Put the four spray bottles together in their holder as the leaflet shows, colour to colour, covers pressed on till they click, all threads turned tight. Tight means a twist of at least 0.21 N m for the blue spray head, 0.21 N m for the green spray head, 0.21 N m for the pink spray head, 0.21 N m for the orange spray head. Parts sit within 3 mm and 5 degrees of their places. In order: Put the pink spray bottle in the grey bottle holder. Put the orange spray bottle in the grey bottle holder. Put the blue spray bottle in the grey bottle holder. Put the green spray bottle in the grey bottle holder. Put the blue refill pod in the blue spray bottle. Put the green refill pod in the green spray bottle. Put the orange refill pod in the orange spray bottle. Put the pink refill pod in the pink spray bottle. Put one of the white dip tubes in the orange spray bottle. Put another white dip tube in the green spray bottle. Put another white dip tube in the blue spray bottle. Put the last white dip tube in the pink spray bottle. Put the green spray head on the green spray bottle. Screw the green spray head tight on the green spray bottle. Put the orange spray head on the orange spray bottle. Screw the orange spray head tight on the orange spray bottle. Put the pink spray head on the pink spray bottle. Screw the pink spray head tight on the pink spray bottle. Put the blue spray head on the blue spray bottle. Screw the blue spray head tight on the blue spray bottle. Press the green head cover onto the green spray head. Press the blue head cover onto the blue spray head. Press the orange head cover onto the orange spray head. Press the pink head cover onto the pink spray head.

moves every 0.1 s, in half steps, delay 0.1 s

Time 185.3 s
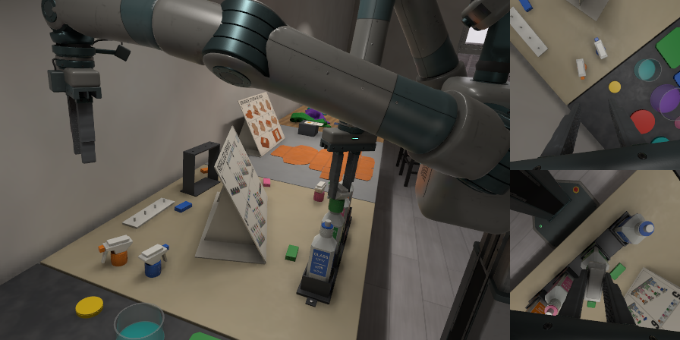C521 R562591452500600500401500487032e583446483 L419563415500600500563500422049e497502381

R503498501500556500500
hold
R501498502500510500540
R503498501500484500540
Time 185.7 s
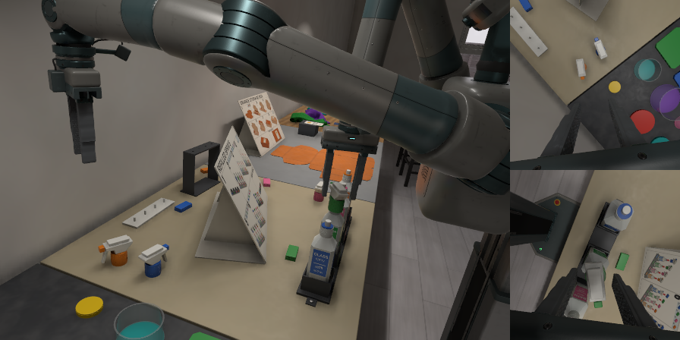C521 R562591452500600500401500511092e585446480 L419563415500600500563500422049e497502381

R503498501500454500519
R504498500500414500500
R503500501500378500500e456524571
R503500503500354500500
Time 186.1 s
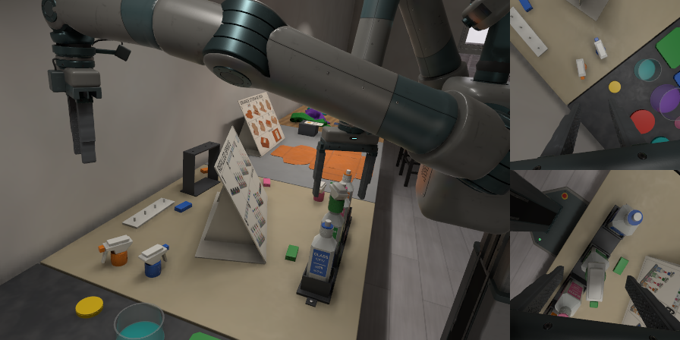C521 R562590452500600500403500476111e582447484 L419563415500600500563500422049e497502381

R502500504500342500500
R501498502500338500500
R500498500498336501500
R502498499498336501500
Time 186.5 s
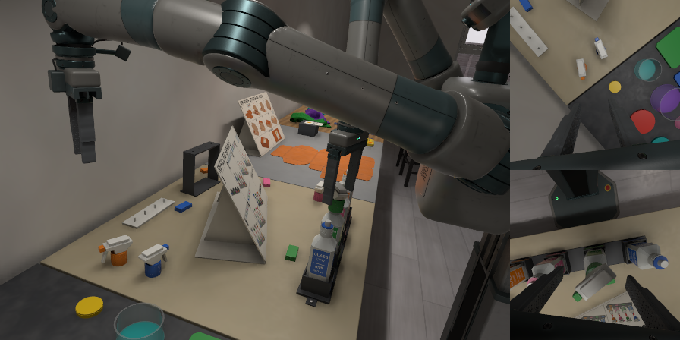C521 R562591453501600500454501411111e573453499 L419563416500600500563500422049e497502381

R502500499498336501500
R503500501500336500500
R501500502500336500500e449570574
R501498502500336500500
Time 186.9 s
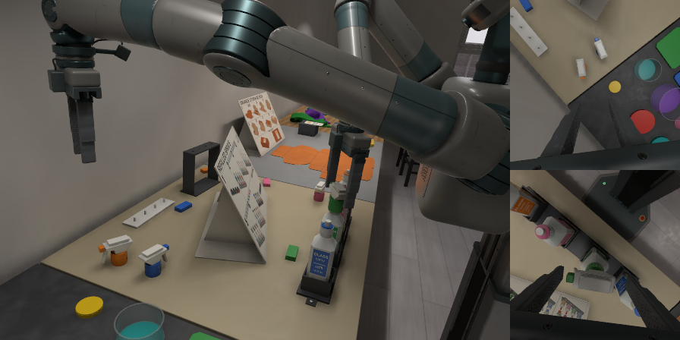C521 R562591452501600500538500408111e565463512 L419563415500600500563500422049e497502381

R501498502498336501475e462564558
R503498501498348501500
R503498501500370500460
R504500500500406500460
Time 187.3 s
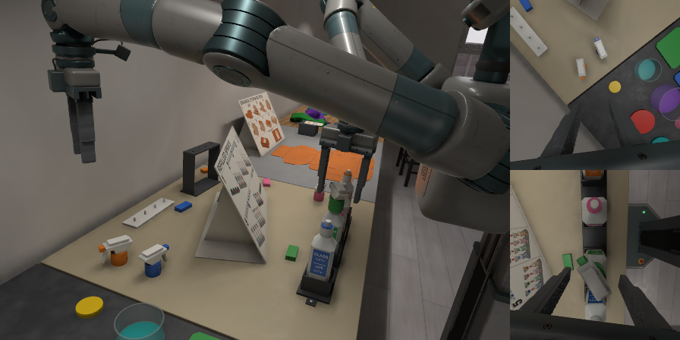C521 R562590453500600500594500465057e559472520 L419563415500600500563500422049e497501380

R503500501500444500460
R503500501500474500460
R503498501500490500490
R504498500500498500490
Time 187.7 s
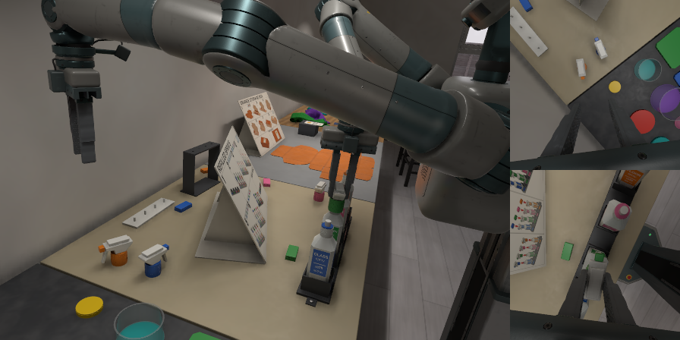C521 R561591452500600500599500489027e558475522 L419563415500600500563500422049e497501380

R504498500500500500490
hold
hold
hold
hold
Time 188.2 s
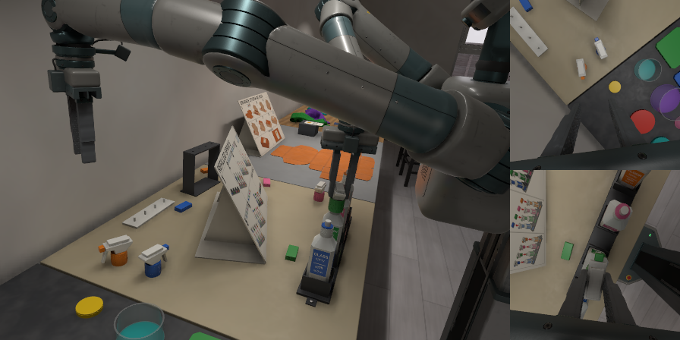C521 R562591452500600500599500488027e558475521 L419563415500600500563500422049e497501380

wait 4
R504498500500528500500
R504498500500558500500e511482489
R504498500498598501500
R504500500498628501500e526456469
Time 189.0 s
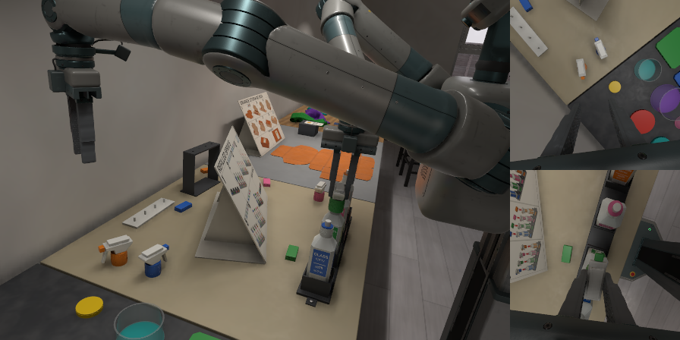C521 R562591452500600500594500466027e559472520 L419563415500600500563500422049e497501380

R504498500500646500500
R503500501500656500500e533446451
R503500501500658500500
R503500501500660500500
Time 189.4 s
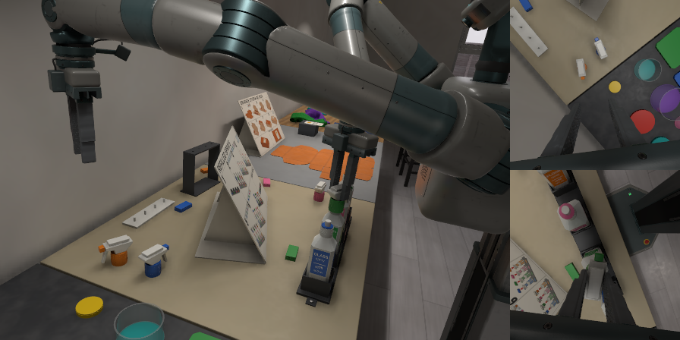C521 R562591452500600500542500409027e565463512 L419563415500600500563500422049e497502381

R503500501500660500500e544442429
R504500500500660500500
R504498500500660500500
R504498500500660500500
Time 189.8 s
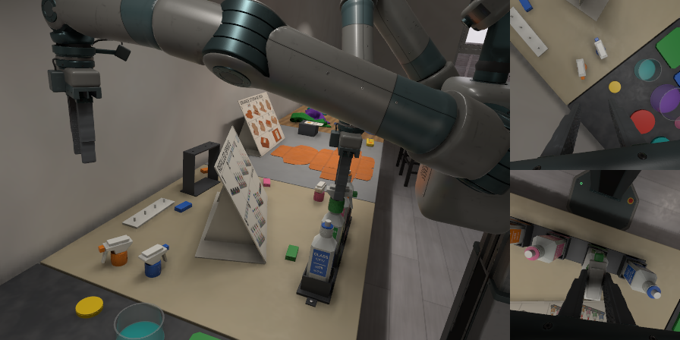C521 R562591452500600500460500408027e572454500 L419563415500600500563500422049e497502381

R503498501500660500500
R503500501500660500500
R503500501500660500500
R503500501500658500500e532484432
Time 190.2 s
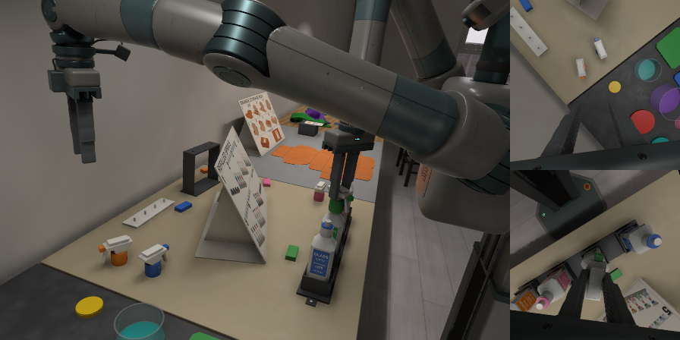C521 R562591452500600500405500470027e581447485 L419563415500600500563500422049e497502381

R503498503500640500500
R503498503499614498500e508498477
R503498503499574498500
hold
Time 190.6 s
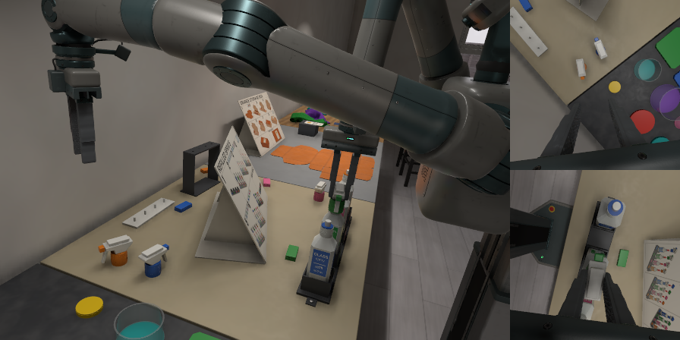C521 R562591452499600500406500534027e585445479 L419563415500600500563500422049e497502381

hold
R503498501502508499500
hold
hold
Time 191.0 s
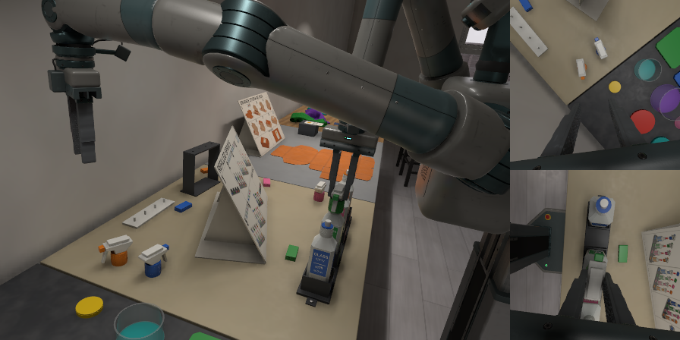C521 R562591452500600500408500540027e585445478 L419563415500600500563500422049e497501381

R505498502500496500500
R505498502500490500500
hold
R503498501500492500518
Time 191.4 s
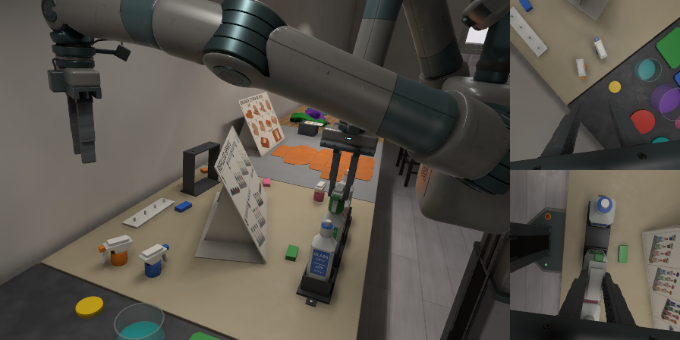C521 R562591452500600500407500537027e585445478 L419563415500600500563500422049e497502381

hold
hold
hold
R503494501 L505502502
R503468501 L509522511500502500500
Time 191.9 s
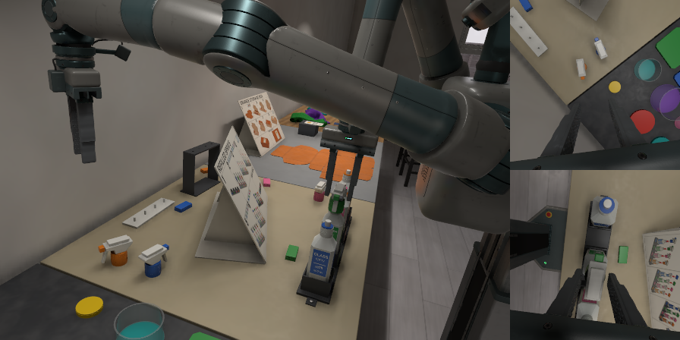C521 R562591452500600500407500536045e585445479 L419563415500600500563500422049e497502381

R503436503 L511550521
R502394506500500500500 L518584536500506500500
R500366515 L520610546500508500500
R496350536e581458635 L523628553500508500500
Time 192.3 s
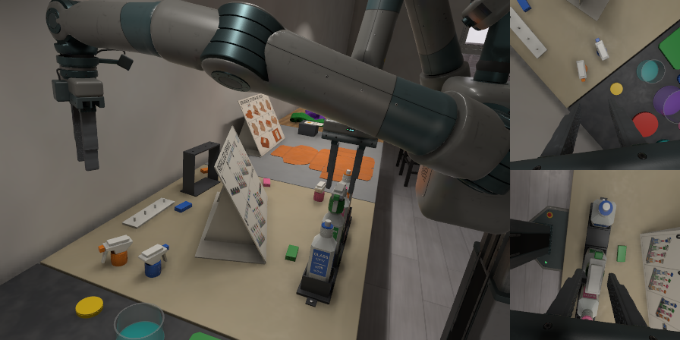C521 R562581453500600500407500536045e593440489 L420572419500600500561500421049e496505380

R494352561499502498500e581468644 L524638557500508500500
R486372595499504498500e574482649 L523642560501508502500
R481398623501504497503e565496646 L523642560501510502500
R476432647502506499500e552510641 L523640553
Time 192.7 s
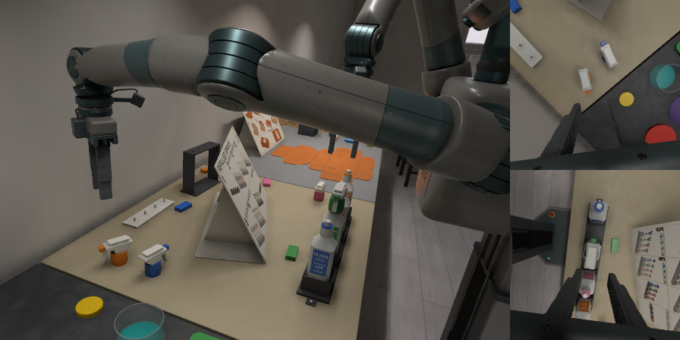C521 R560559462500600499407500537045e606435511 L423593427500600500558500418049e494515382

R474460659 L519632544500508500500
R474482668502506499500e525540650 L515614530
R473496670502506499500e509570679 L510590518
R472502673502506499500e505596696 L507556510
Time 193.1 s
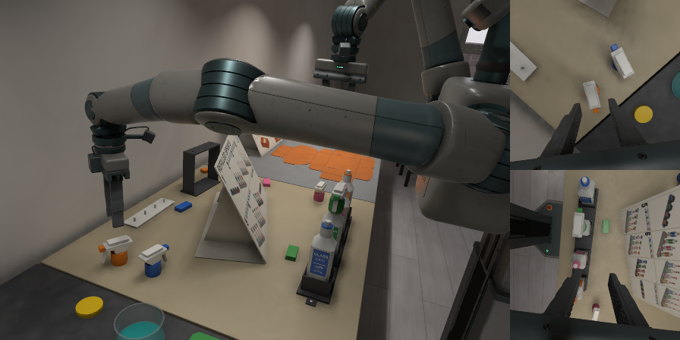C521 R555552485500600499408501539048e612440534 L425613434501600500555500416049e493525386

R470506674503506501500e507614695 L504528505
R470508674503506501500e515624683 L505510502
R470508674503506501500e522622658
R469506672503506501500e527622639
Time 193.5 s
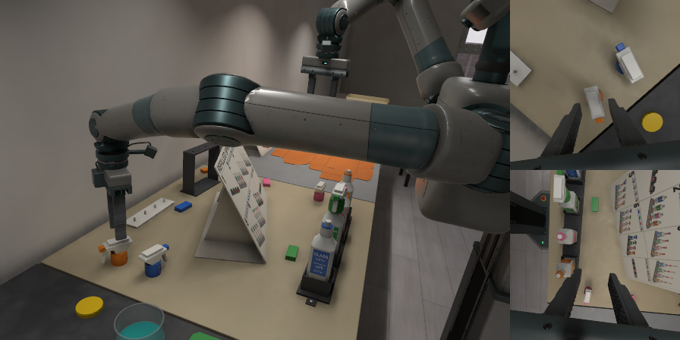C521 R550553511500600499409501541048e614457563 L426619435500600500554500416049e493527386

R471508671503506501503e528610612
R470514665502506499500e525610598
R474522653502506499500e518598577
R480540617e504588561
